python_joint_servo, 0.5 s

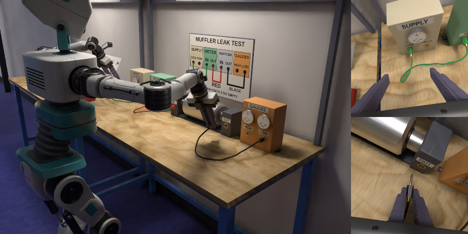R joints 89 84 -88 107 -103 68 12, 501 -457 83, 44 -4 -90, 20 -97 14, 15. L joints 88 68 -72 119 -110 85 44, 517 318 167, 54 5 -84, -7 -99 -10, 100. Torso joints 334. Base. Camera -543 -1283 585, 66 67 -33, 71 -70 0
right.servo_j([1.551, 1.459, -1.531, 1.867, -1.798, 1.194, 0.216])
right.gripper.move(0.015)
left.servo_j([1.532, 1.187, -1.261, 2.077, -1.917, 1.492, 0.762])
left.gripper.move(0.100)
torso.move(0.334)
base.move(0.000, 0.000, 0.000)

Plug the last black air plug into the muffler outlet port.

right.servo_j([1.540, 1.332, -1.594, 1.808, -1.981, 1.223, 0.596])
right.gripper.move(0.000)
left.servo_j([1.504, 1.187, -1.240, 2.081, -1.928, 1.492, 0.761])
torso.move(0.338)
